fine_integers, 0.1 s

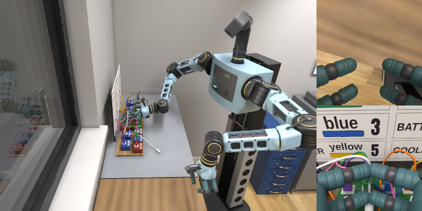R 547 -304 101, 92 -28 -26, -29 -96 -1, 0, tips 19 -4 109, 19 6 110, -19 6 108, -19 -6 108. L 435 380 135, 12 0 -99, 0 -100 0, 27, tips 19 22 109, 19 -21 109, -19 -22 109, -19 21 109. Base. Camera 839 910 854, -33 -81 -48, -93 35 4
54681,-30449,10122,23379,-3569,17900,0,1857,-366,10919,1857,583,11023,-1857,615,10755,-1857,-586,10791,43476,37956,13506,31358,49,1883,2678,1854,2158,10940,1857,-2140,10924,-1857,-2160,10877,-1857,2091,10897,0,0,0

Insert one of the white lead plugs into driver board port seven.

54186,-30279,10714,22792,-3431,18497,42,1857,929,9642,1857,-1412,8934,-1857,-948,9252,-1857,1057,9187,43462,37973,13507,31347,49,1890,2686,1853,2225,10907,1857,-2142,10933,-1857,-2212,10893,-1857,2091,10904,0,-3,1
